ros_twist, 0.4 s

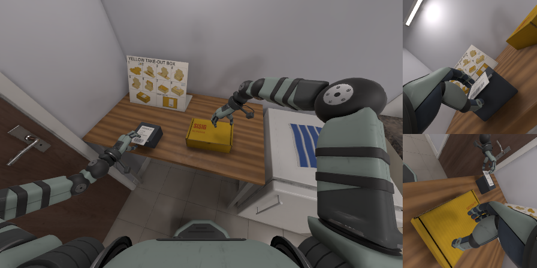R 574 -106 147, 5 -14 -99, 0 99 -14, 63, tips 13 1 105, 18 77 105, 3 78 105, -11 77 102. L 516 323 84, 62 -18 -77, -73 22 -64, 38, tips 13 -14 104, 20 -65 105, 5 -65 105, -9 -34 55. Base. Head 0 52. Camera 131 2 633, 62 0 -79, 0 -100 0

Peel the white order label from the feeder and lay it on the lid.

right_twist: {linear: {x: -0.001, y: 0.000, z: 0.001}, angular: {x: 0.00, y: 0.00, z: 0.00}}
right_gripper: {position: 0.063}
right_thumb: {thumb_x: 0.000, thumb_y: 0.000, thumb_z: 0.000}
right_index: {index_x: 0.000, index_y: 0.000, index_z: 0.000}
right_middle: {middle_x: 0.000, middle_y: 0.000, middle_z: 0.000}
right_ring: {ring_x: 0.000, ring_y: 0.000, ring_z: 0.000}
left_twist: {linear: {x: -0.001, y: 0.000, z: 0.000}, angular: {x: 0.00, y: 0.00, z: 0.00}}
left_gripper: {position: 0.027}
left_thumb: {thumb_x: 0.000, thumb_y: -0.013, thumb_z: 0.000}
left_index: {index_x: 0.000, index_y: 0.018, index_z: 0.000}
left_middle: {middle_x: 0.000, middle_y: 0.013, middle_z: 0.000}
left_ring: {ring_x: 0.000, ring_y: 0.000, ring_z: 0.000}
cmd_vel: {linear: {x: 0.000, y: 0.000}, angular: {z: 0.000}}
head: {pan: 0.00, tilt: 0.00}
